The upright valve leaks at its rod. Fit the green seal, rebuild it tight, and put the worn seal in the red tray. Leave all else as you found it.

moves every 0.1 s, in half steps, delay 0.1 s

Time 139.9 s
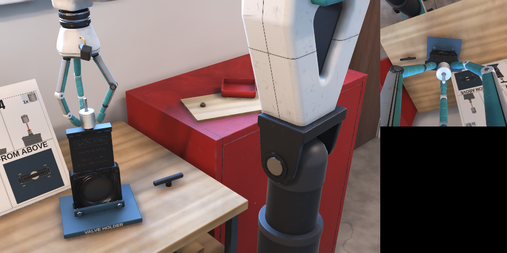C527 R439607470500600500400500492038t500474700i522513699m478512699e510540528

R499498497500360500500e499484502
R500498496500360500500
R499498497500360500500
R500500496500360500500
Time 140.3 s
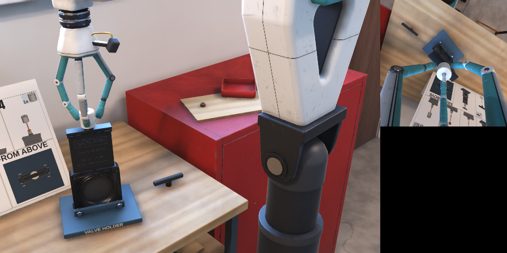C527 R439607470500600500435500424038t500474700i522513699m478512699e510537528

R499498497500360500500
R499498497500360500500e499482502
R499498497502360501500
R502498496502360501500
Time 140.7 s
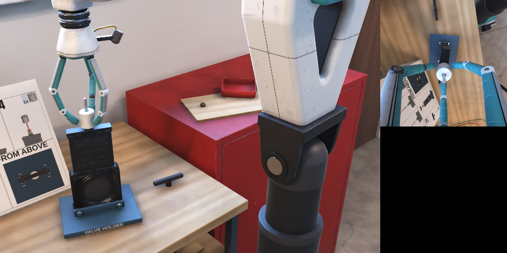C527 R439607470500600500498500400038t500474700i522513699m478512699e510536528

R502498496500360500500
R502498496500360500500
R499498497500360500500
R499498497500360500500
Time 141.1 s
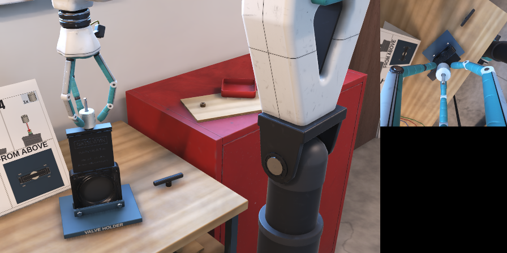C527 R439607470500600500576500435038t500474700i522513699m478512699e510534528

R499498497500360500500e501484503
R499498497500360500500
R499498497500360500500
R502498496500382500500
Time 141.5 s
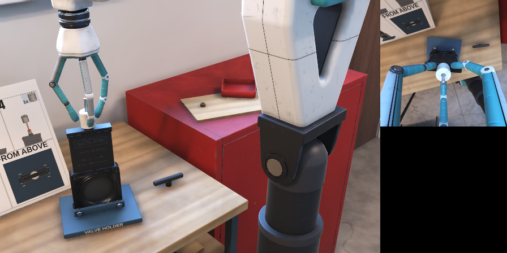C527 R439607470500600500600500498038t500474700i522513699m478512699e509532528

R500498496500424500500
hold
hold
hold
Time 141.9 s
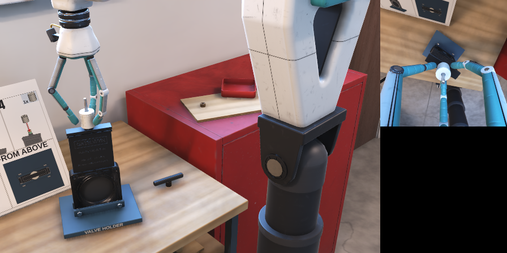C527 R439607470500600500592500539038t500474700i522513699m478512699e509531528

hold
Rt500503500i498499500m502499500
Rt500505500i496498500m504498500
Rt500505500i496498500m504498500
Rt500505500i496498500m504498500
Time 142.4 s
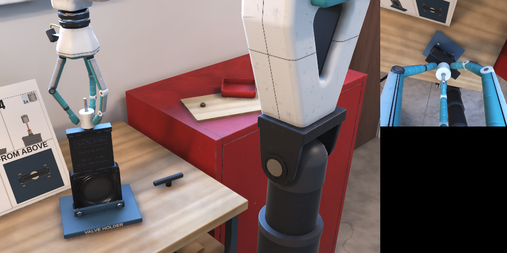C527 R439607470500600500592500540031t500478700i519511699m481511699e509531528

Rt500501500i496498500m504498500
Ri496498500m499500500
Rt500506498i495497498m505497498
Rt500511497i490494496m511493496
Rm512493496
hold
R501498498500508500500
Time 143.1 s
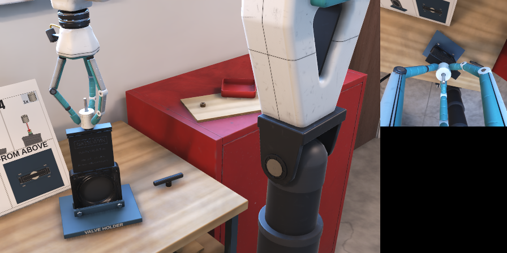C527 R439607470500600500592500540026t500480699i517510699m483510699e509531528

R501498498500544500500
R501498498500586500500
R501498498500618500500
R501498498500632500500e502506501
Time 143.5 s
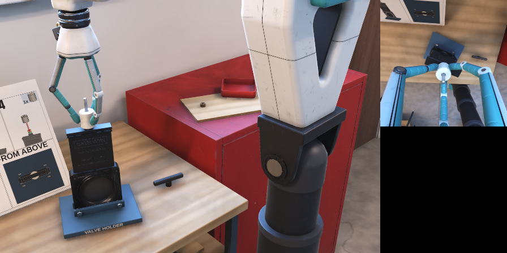C527 R439607470500600500600500504026t500480699i517509699m483510699e510532528

R501498498500638500500
R501498498502640501500
R501500498501640498500i489494496m511492496
R501498498501640498500
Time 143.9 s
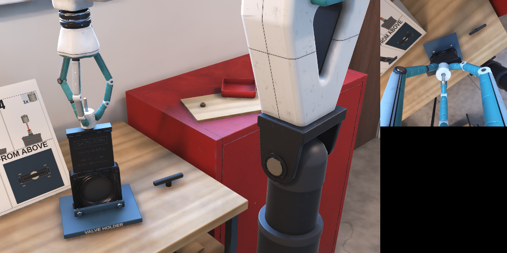C527 R439607470500600500581500441026t500480699i517510699m483510699e510533529

R499498497500640500500t500511497i488494496m512491496e497510496
R499498497500640500500t500512496i487493495m514490495
R501498498500640500500i485491494m515489494
R501498498500642500500e502506501
